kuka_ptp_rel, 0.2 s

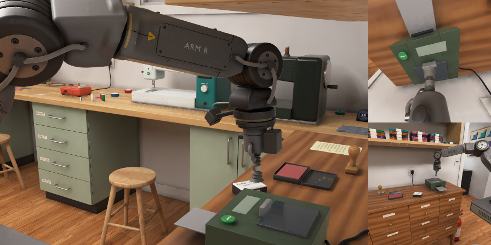R joints -5 41 53 79 -37 74 60, 502 334 136, 9 0 -100, 0 100 0, 40. Torso joints 504. Base. Camera 711 -262 393, -50 83 -24, 86 51 0

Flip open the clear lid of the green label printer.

PTP_REL {A1 -1.63, A2 3.64, A3 -1.76, A4 -5.71, A5 -1.36, A6 1.35, A7 -2.58}
